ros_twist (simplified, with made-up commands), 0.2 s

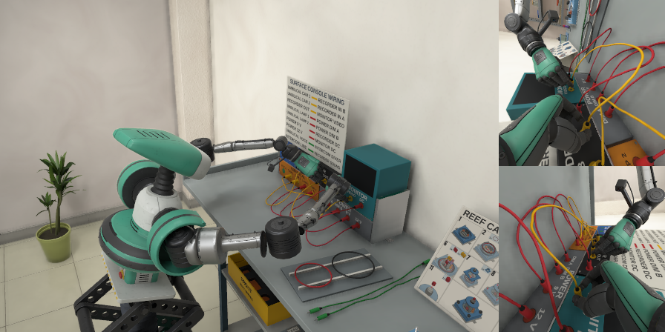R 754 -135 132, 74 2 -67, -3 100 -1, 1, tips 18 36 124, 16 59 126, 7 45 63, -10 43 56, -22 42 51. L 752 26 133, 69 0 -73, -1 100 -1, 1, tips 18 -36 124, 16 -58 124, 6 -45 63, -10 -43 56, -22 -42 51. Base. Camera -226 -1228 948, 42 80 -43, 89 -46 0

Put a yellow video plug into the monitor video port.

right_twist: {linear: {x: 0.028, y: 0.001, z: -0.006}, angular: {x: 0.00, y: 0.00, z: 0.00}}
right_gripper: {position: 0.000}
right_thumb: {thumb_x: 0.000, thumb_y: 0.000, thumb_z: 0.000}
right_index: {index_x: 0.000, index_y: 0.000, index_z: 0.000}
right_middle: {middle_x: 0.000, middle_y: 0.000, middle_z: 0.000}
right_ring: {ring_x: 0.000, ring_y: 0.000, ring_z: 0.000}
right_little: {little_x: 0.000, little_y: 0.000, little_z: 0.000}
left_twist: {linear: {x: 0.031, y: 0.003, z: -0.003}, angular: {x: 0.03, y: -0.01, z: 0.01}}
left_gripper: {position: 0.000}
left_thumb: {thumb_x: 0.000, thumb_y: 0.000, thumb_z: 0.000}
left_index: {index_x: 0.000, index_y: 0.000, index_z: 0.000}
left_middle: {middle_x: 0.000, middle_y: 0.000, middle_z: 0.000}
left_ring: {ring_x: 0.000, ring_y: 0.000, ring_z: 0.000}
left_little: {little_x: 0.000, little_y: 0.000, little_z: 0.000}
cmd_vel: {linear: {x: -0.002, y: 0.000}, angular: {z: 0.00}}
